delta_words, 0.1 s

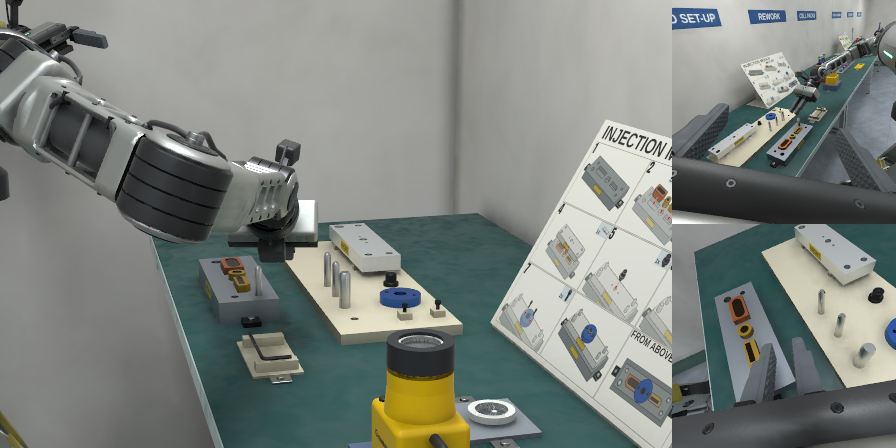R -78 377 1397, 1 57 82, 100 0 -2, 19. L -411 152 1713, 75 7 -65, -63 35 -69, 110. Base. Camera 471, 0 24 97, 100 0 0

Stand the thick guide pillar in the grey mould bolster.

R right 46 up 2 near 2 cw 5 open 14 L right 0 B500500500
